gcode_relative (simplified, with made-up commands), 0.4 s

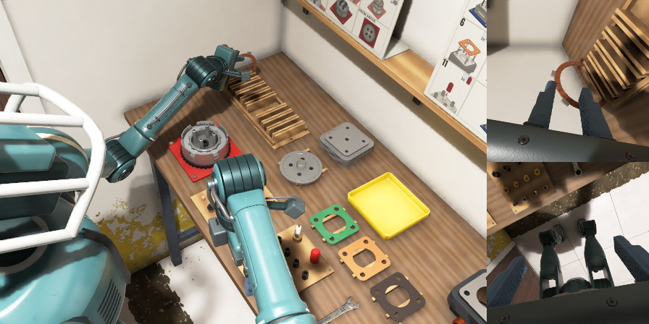R 349 -49 288, 0 0 -100, 0 -100 0, 110. L 560 620 140, 63 60 -50, -45 -25 -86, 30. Base. Camera 214 -482 1047, 21 63 -75, 95 -32 0

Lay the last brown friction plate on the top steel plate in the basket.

T2 G91 G1 X35.9 Y32.0 Z-14.7 A6.3 B3.2 C-1.7 S29.9
